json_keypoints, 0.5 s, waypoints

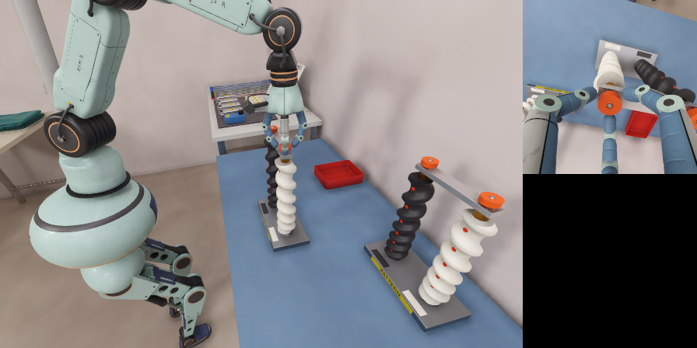R 401 -337 340, -1 0 -100, 59 80 -1, 38, tips 0 -27 147, 23 13 146, -24 13 146. Base. Camera 78 -774 619, 41 72 -56, 84 -53 -7
{"arm": {"points": [401.6, -337.2, 460.5, 383.6, -360.9, 340.6, 418.2, -314.1, 340.3], "thumb": [0.0, -27.1, 146.8], "index": [23.4, 13.5, 146.3], "middle": [-23.7, 13.4, 146.2]}, "base": [0.0, 0.0, 0.000]}

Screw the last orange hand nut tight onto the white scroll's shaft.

{"arm": {"points": [401.7, -337.2, 460.5, 407.2, -353.3, 340.5, 394.6, -321.7, 340.5], "thumb": [0.0, -17.0, 146.9], "index": [16.3, 9.4, 147.1], "middle": [-16.6, 9.4, 147.0]}, "base": [0.0, -0.1, 0.000]}
